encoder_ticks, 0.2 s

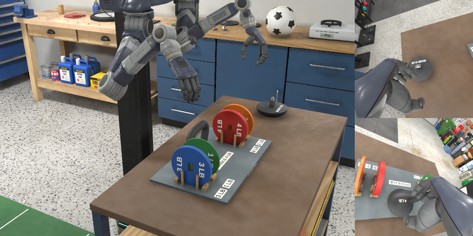R joints 80 53 -54 116 40 -100 31, 427 -416 201, 5 3 -100, 88 -47 3, 47, tips 16 19 124, 21 80 125, 4 82 125, -12 80 122, -27 82 110. L joints -62 77 57 88 -62 -101 10, 506 -4 237, -22 -31 -93, -91 -28 31, 51, tips 15 -16 124, 21 -81 125, 4 -84 125, -12 -83 122, -27 -83 110. Torso joints 622. Base. Camera 1057 -1612 729, -45 79 -41, 87 49 -2
2962,2654,1433,3368,2508,915,2398,47,16,19,124,21,80,125,4,82,125,-12,80,122,-27,82,110,1347,2919,2702,3048,1342,901,2162,51,15,-16,124,21,-81,125,4,-84,125,-12,-83,122,-27,-83,110,622,0,0,2048

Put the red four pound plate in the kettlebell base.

2895,2662,1412,3352,2419,894,2533,45,15,15,125,21,79,126,4,79,126,-12,80,122,-27,84,109,1398,2936,2750,3012,1354,891,2209,55,15,-12,125,21,-82,125,4,-82,125,-12,-83,122,-27,-85,109,622,0,0,2048
